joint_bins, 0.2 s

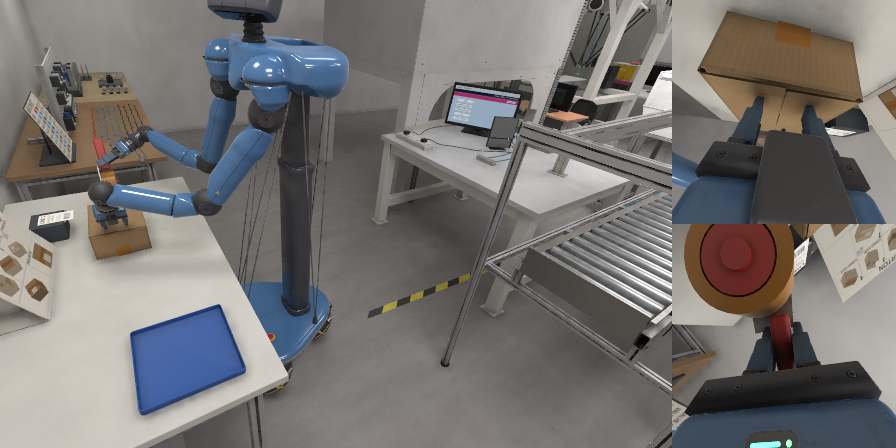R joints 46 14 99 55 -76 -23, 571 -476 218, 88 23 -41, 1 86 51, 26. L joints -22 29 75 31 -90 116, 565 -110 122, 0 -56 -83, 100 -1 0, 56. Torso joints 682. Base. Camera 474 1246 870, -46 -71 -53, -86 51 6

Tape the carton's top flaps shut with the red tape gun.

118 125 160 106 123 137 1 128 128 128 128 128 128 152 128 128 128 128
